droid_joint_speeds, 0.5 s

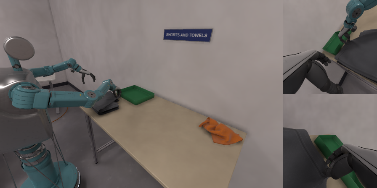R joints 77 6 -62 52 36 -53 29, 721 -43 875, 14 4 -99, 95 27 14, 14, tips 16 32 125, 21 61 125, 4 61 125. L joints 82 51 -60 112 61 -74 35, 559 195 1003, 8 -3 -100, -93 36 -9, 80, tips 15 1 124, 22 -94 126, 4 -94 125. Torso joints 254. Base. Camera 79 -1007 1438, 64 64 -42, 71 -70 2

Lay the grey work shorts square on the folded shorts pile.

[-0.02, 0.06, 0.01, 0.04, 0.02, 0.01, -0.03, 0.85, 0.000, 0.000, 0.000, 0.000, 0.000, 0.000, 0.000, 0.000, 0.000, 0.00, 0.00, 0.00, 0.00, 0.00, 0.00, 0.00, 0.16, 0.000, 0.000, 0.000, 0.000, 0.000, 0.000, 0.000, 0.000, 0.000, 0.000, 0.000, 0.000, 0.000]
